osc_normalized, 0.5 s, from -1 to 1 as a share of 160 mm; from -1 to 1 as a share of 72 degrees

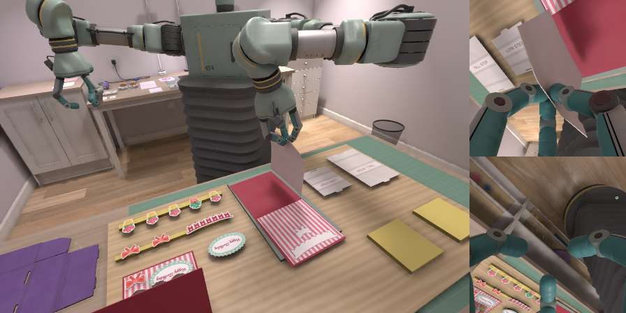R 420 -299 248, 0 0 -100, -87 50 0, 44, tips 0 -30 133, 26 15 132, -25 15 132. L 354 282 180, -25 24 -94, 69 -64 -34, 0, tips 0 10 146, 6 -4 146, -6 -4 145. Base. Camera 882 365 459, -78 -34 -53, -36 93 -6

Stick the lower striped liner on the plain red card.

[-0.002, 0.000, 0.001, 0.000, 0.000, 0.000, 0.38, 0.000, 0.000, 0.000, 0.000, 0.000, 0.000, 0.000, 0.000, 0.000, -0.007, -0.077, -0.004, -0.001, 0.000, 0.004, 1.00, 0.000, -0.015, 0.000, -0.013, 0.007, -0.007, 0.020, 0.007, -0.007, 0.000, 0.000, 0.000]
